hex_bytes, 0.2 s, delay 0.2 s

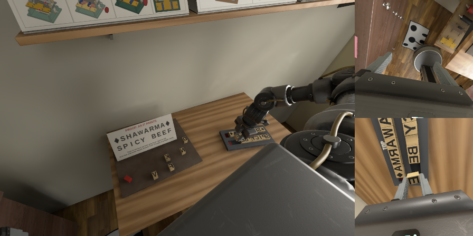R 327 665 482, -4 99 13, 27 13 -95, 29. L -483 539 9, 0 100 0, 82 0 57, 110. Base. Head -35 47. Camera 743, 0 73 68, 100 0 0

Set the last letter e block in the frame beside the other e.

80480383A800800800D3F800800800800800800000800800800800800
